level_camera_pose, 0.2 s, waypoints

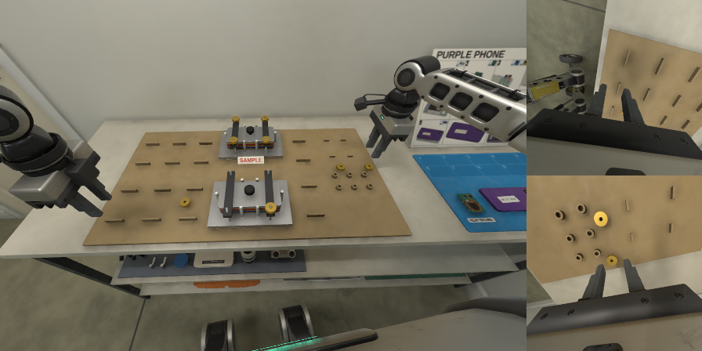R 319 388 427, 0 100 0, -2 0 100, 33. L -332 342 214, 0 100 0, -3 0 100, 28. Base. Head -10 50. Camera 475, 0 77 64, 100 0 0
R580597357500600500498500600033 L417586304500600500497500600028 B500500500 E500500

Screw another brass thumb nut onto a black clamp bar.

R581599356500600500472500596033
